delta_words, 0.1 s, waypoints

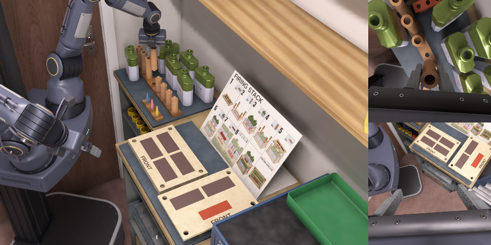R -275 860 848, 21 84 50, 93 0 -38, 110. L -119 1094 1662, 2 98 21, 100 0 -8, 29. Base. Camera 1300, 1 67 74, 100 -1 0

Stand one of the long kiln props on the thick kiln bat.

R right 1 tipaway 0 L right 30 up 35 near 79 cw 4 close 5 B500500500
